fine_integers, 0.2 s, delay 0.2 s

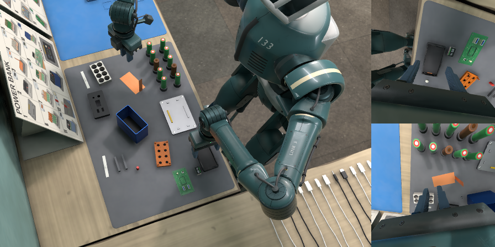R 439 -213 108, -1 0 -100, -39 92 0, 21. L 304 168 48, 0 0 -100, 100 3 0, 65. Base. Camera 662 723 1432, -21 -42 -88, -93 35 6
43899,-21318,10832,6220,-30675,-31,2069,30351,16802,4783,-21854,-22536,12,6479,0,0,0

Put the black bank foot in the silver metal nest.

43912,-21311,10829,6218,-30673,-29,2069,30236,16922,1755,-21857,-22593,-79,6479,2,3,0
